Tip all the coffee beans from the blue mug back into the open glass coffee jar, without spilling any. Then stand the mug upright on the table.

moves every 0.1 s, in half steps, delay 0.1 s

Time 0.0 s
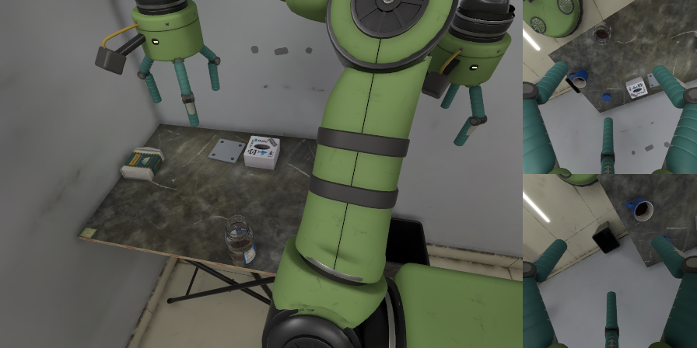C547 R569574345500600500402500522102e623531303 L468562350500600500402500522102e525521313

hold
L496504495494498504500
L489512490485494508500
L481524479467490517500
L471534469451484526500
L462536460434480536500
L455530452424474544500e509580579
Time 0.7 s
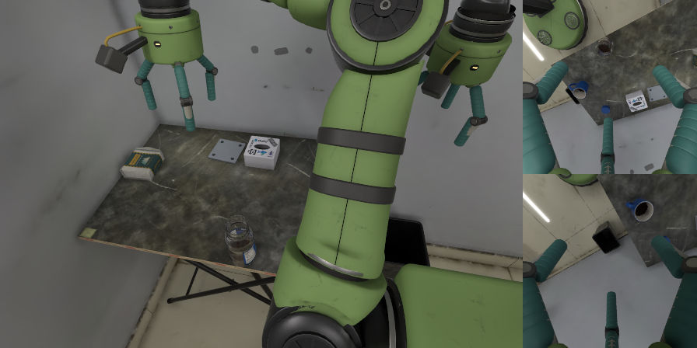C547 R569574345500600500402500522102e623531303 L465566346491598481402494517102e527527321

L455516448416472549500e507590580
L457502449416472556500e504598576
L463484454415474558500e504608572
L470470462415476560500e499612564
L480456474416476563500e493614557
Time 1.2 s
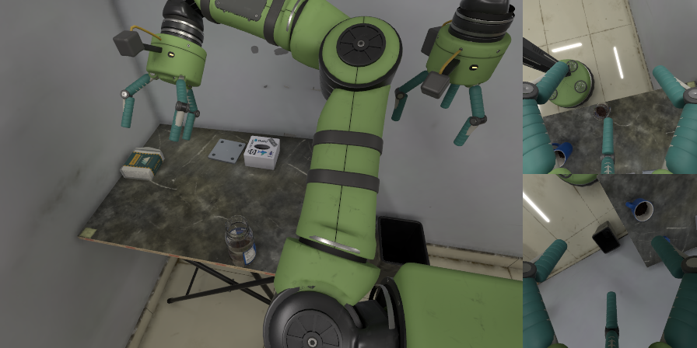C547 R569574345500600500402500522102e623531303 L456568336469562428407465510102e528548336

L489446486419476566500e489612548
L501436498421478567500
L513430509421478567500
L527428523421478567500
L540428536422478570500e472608519
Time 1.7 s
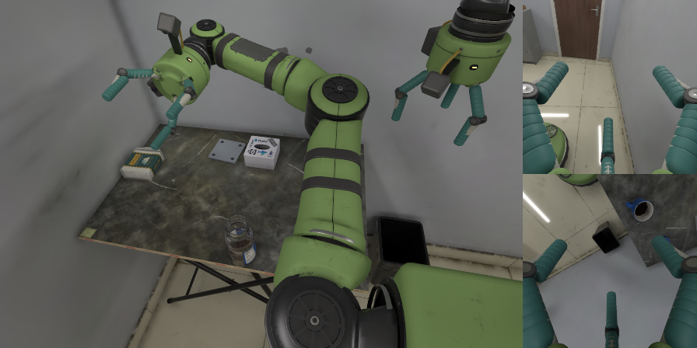C547 R569574345500600500402500522102e623531303 L455556334470496405429435525102e525571345

L556430549423476571500e467608512
L570434560425474572500e457618505
L586442569429472574500e441636497
L601452579431468577500e425640484
L618466585437466580500e407630475
